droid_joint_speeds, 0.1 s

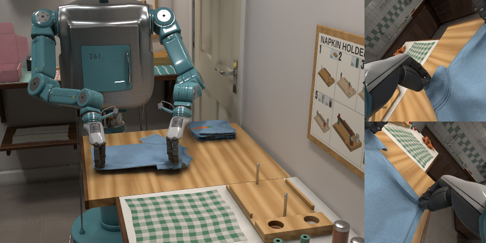R joints 48 2 -51 69 7 -66 43, 591 -14 34, 5 0 -100, 99 12 5, 0, tips 15 39 125, 22 50 126, 4 49 125. L joints 42 20 -23 74 31 -62 -2, 621 228 53, 5 -1 -100, -96 29 -5, 0, tips 13 -46 121, 20 -54 125, 3 -54 124. Torso joints 346. Base. Camera 2045 106 684, -94 10 -33, 11 99 -1

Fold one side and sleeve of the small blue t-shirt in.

[0.00, 0.00, 0.00, 0.00, 0.00, 0.00, 0.00, 1.00, 0.000, 0.000, 0.000, 0.000, 0.000, 0.000, 0.000, 0.000, 0.000, 0.00, 0.01, 0.01, 0.00, 0.01, 0.00, -0.01, 1.00, 0.000, 0.000, 0.000, 0.000, 0.000, 0.000, 0.000, 0.000, 0.000, 0.000, 0.000, 0.000, 0.00]
